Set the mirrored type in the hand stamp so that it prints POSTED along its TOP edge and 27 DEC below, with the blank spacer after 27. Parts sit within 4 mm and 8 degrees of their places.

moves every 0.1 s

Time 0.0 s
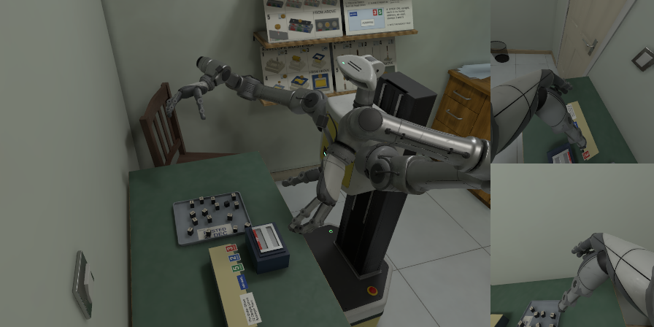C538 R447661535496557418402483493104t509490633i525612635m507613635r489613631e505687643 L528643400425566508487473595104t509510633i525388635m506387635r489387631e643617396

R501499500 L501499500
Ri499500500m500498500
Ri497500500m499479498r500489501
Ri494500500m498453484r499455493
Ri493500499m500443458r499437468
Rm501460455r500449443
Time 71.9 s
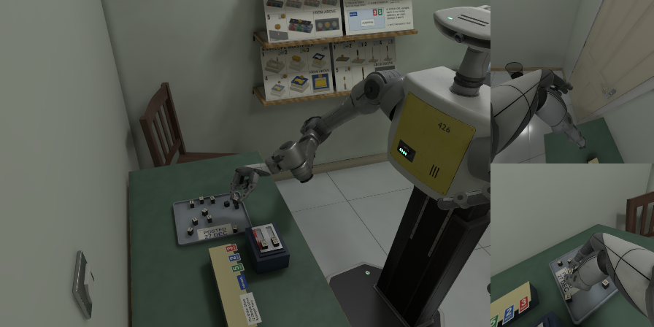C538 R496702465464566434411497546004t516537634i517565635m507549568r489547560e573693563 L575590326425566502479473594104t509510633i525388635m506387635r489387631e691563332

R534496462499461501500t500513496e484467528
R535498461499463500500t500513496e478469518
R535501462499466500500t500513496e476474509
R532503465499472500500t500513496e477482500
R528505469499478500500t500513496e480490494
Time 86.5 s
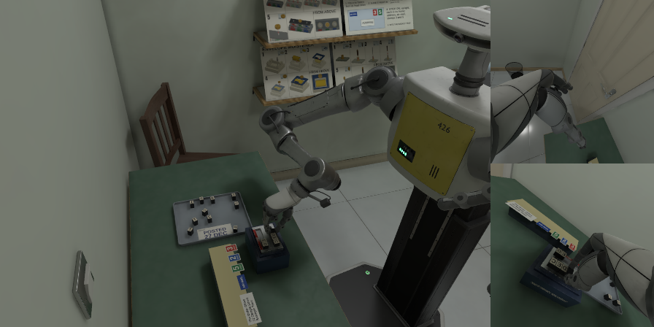C538 R523710439488599497405487472004t516536634i517564635m507548568r489547560e530669534 L575590326425566502479473594104t509510633i525388635m506387635r489387631e691563332

R497503500502500491500
R497502500502500492500
R498501501501500494500
R499499501501500497500
hold
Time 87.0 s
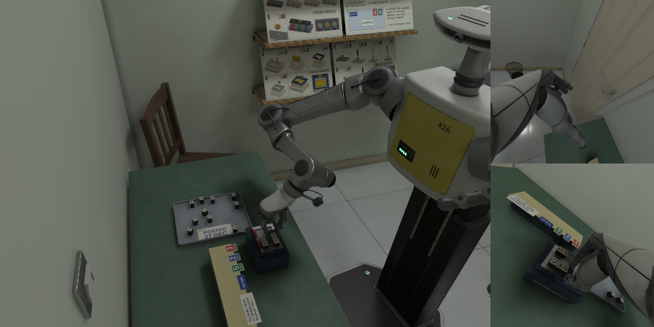C538 R522711439499600500404499472004t516536634i517564635m507548568r489547560e528667533 L575590326425566502479473594104t509510633i525388635m506387635r489387631e691563332

hold
hold
R501500500
hold
R501500499
hold
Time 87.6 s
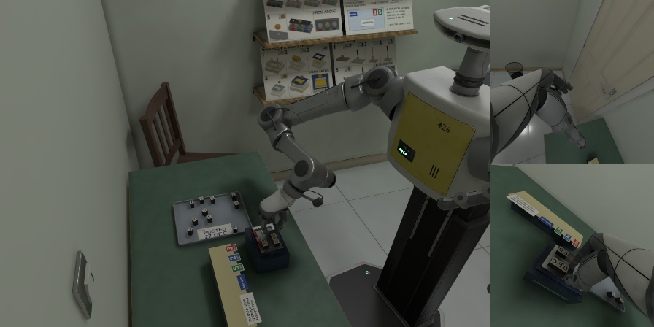C538 R522711439499600500404499472004t516536634i517564635m507548568r489547560e528667533 L575590326425566502479473594104t509510633i525388635m506387635r489387631e691563332

hold
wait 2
Rt501507498i501493498
Rt500501500i500499500
Rt500499500i500501500
hold
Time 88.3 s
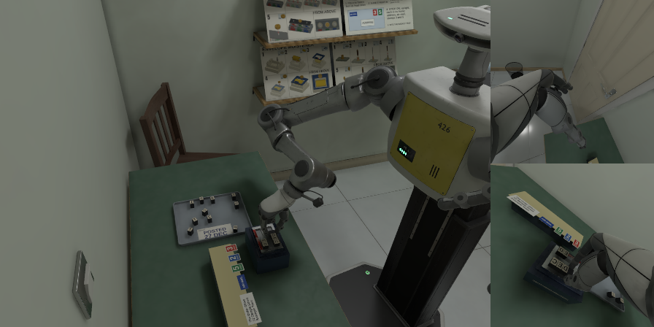C538 R522711438499600500404499472006t516534634i517565635m507548568r489547560e528667533 L575590326425566502479473594104t509510633i525388635m506387635r489387631e691563332

Rt500500499i500501500
Rt500500499i500502500
Rt499496500i499506500m500500501
Rt499495500i499508500m500499505r500498505
Rt499496500i499508500m500499504r500497507
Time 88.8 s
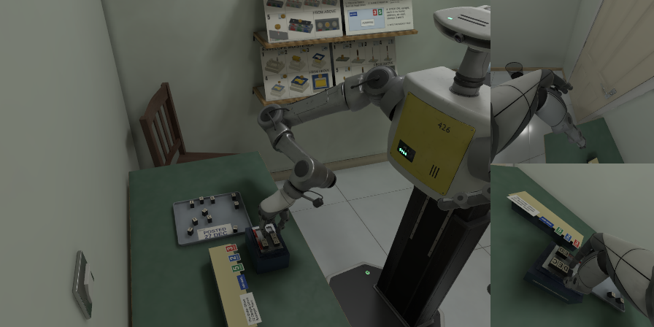C538 R522711438499600500404499472013t515530634i516570635m507548571r489545563e528667533 L575590326425566502479473594104t509510633i525388635m506387635r489387631e691563332

Rt500499500i499506500m499499508r500497507
R500499501i500504500r500499506
Rm500500505
R501495501i500500501
R501489501i500497500m500500502r500500501
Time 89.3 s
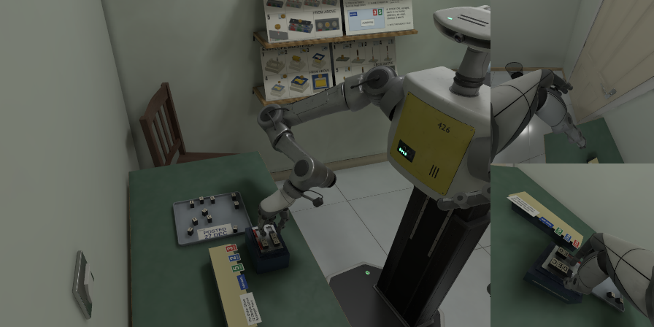C538 R522710438499600500404500472016t515529634i516576636m507547578r489544571e528667533 L575590326425566502479473594104t509510633i525388635m506387635r489387631e691563332

R498481503499501500500t500501500i500498500m500500502
R493474506498503499500t499500500e493485504
R481475513496508499500t500504499i500495499m500501500r500500499e495483514
R466482523492516498500t500501500i500499500m500501500r500500501e503487526
R455492530488523498500i500499500r500500501e511495534
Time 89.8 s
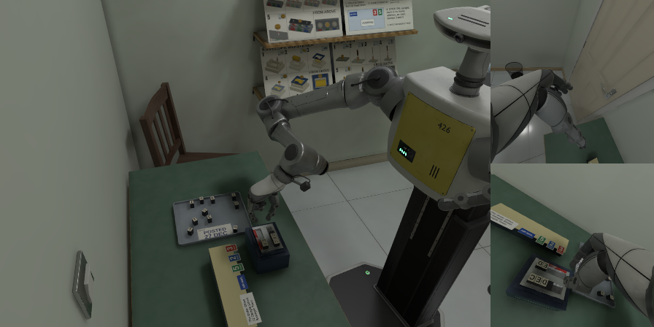C538 R514700443501600494401500483012t515532634i516571635m507547579r489543571e527661538 L575590326425566502479473594104t509510633i525388635m506387635r489387631e691564332

R452500534485528500500t500505499i501495499m500500499r500500499e516503533
R452506534483531502500t500499500i500501500m500500501r500500499e519511529
R454510532482533504500t500504499i500496499m499500500e520517521
R455514531482534506500t499497501i499501501m499500501r500500501e520521513
R457517530483535509500e519525506
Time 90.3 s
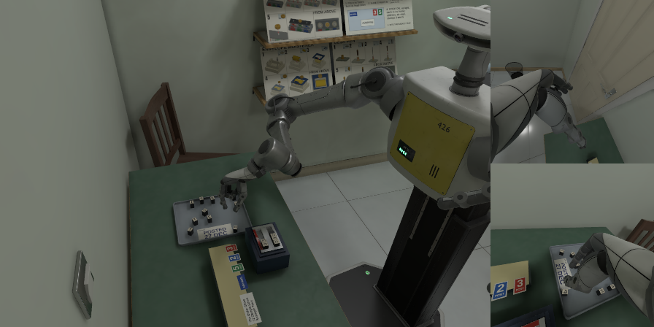C538 R487704459485592465409501542010t516532634i517570635m506547580r489543571e536666552 L575590326425566502479473594104t509510633i525388635m506387635r489387631e691563332

R459522528485533510500e518528498
R461527527487531511500e516529492
R465530524490526511500
R471530519493521509500
R479526514496514507500
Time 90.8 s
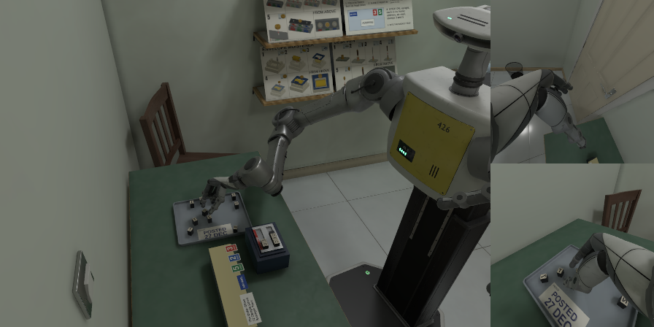C538 R467717471454581463437501578012t515531634i516571636m506547580r489544571e543678549 L575590326425566502479473594104t509510633i525388635m506387635r489387631e691563332

R486521509498508504500
R492514505
R497506502
R500501501500501501500
hold
